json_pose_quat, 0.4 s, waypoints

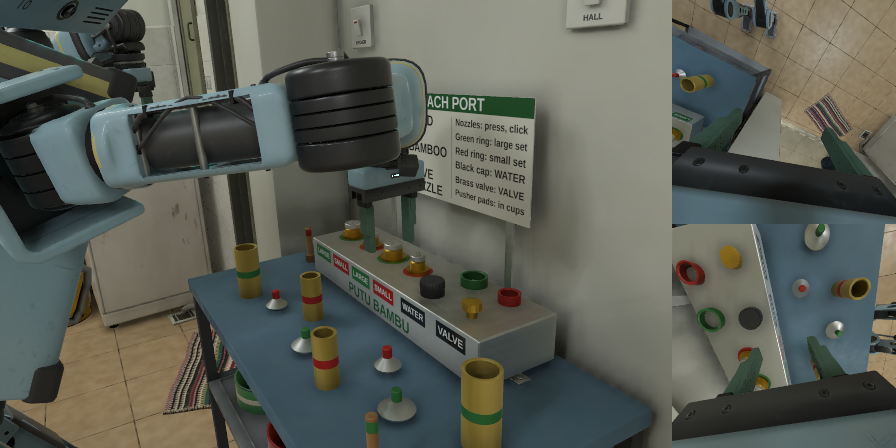R 480 -349 183, 0 -1 -100, -98 20 0, 63. L 362 300 347, 0 1 -100, 0 100 1, 110. Base. Camera -90 -898 463, 61 73 -30, 75 -66 -7
{"right": {"position": [0.480, -0.349, 0.183], "rotation": [0.001, 0.632, -0.775, 0.003], "gripper": 0.063}, "left": {"position": [0.362, 0.300, 0.347], "rotation": [0.001, -0.001, 1.000, 0.003], "gripper": 0.110}, "base": [0.000, 0.000, 0.000]}

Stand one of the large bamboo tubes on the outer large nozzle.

{"right": {"position": [0.455, -0.204, 0.177], "rotation": [0.002, 0.778, -0.629, 0.004], "gripper": 0.064}, "left": {"position": [0.362, 0.300, 0.346]}}
